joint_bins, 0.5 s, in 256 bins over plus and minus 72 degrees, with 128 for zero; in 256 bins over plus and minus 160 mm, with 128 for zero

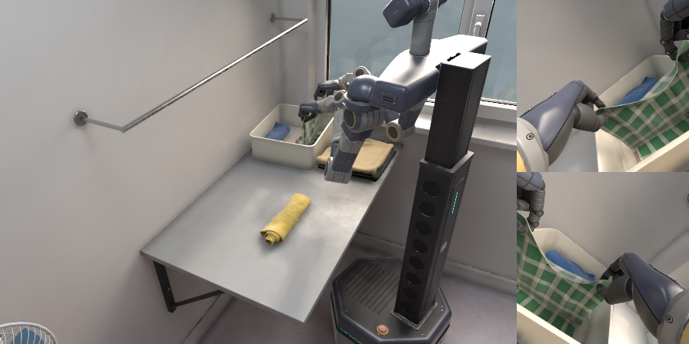R joints 21 25 -6 95 44 -70 -38, 584 -201 969, 37 23 -90, 79 43 44, 0, tips 16 42 122, 16 54 124, 7 45 62, -10 43 56, -22 42 51. L joints -22 26 -29 97 -40 -84 54, 521 -24 970, 43 5 -90, -89 -16 -43, 0, tips 14 -42 123, 17 -52 125, 6 -45 62, -10 -43 56, -22 -42 51. Torso joints 601. Base. Camera -543 1229 1808, 62 -55 -56, -70 -71 -7

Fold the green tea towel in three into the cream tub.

131 123 126 131 119 116 131 0 128 128 128 128 128 128 128 128 128 128 128 128 128 128 128 123 125 130 127 137 119 132 0 128 128 128 128 128 128 128 128 128 128 128 128 128 128 128 128 128 128 128
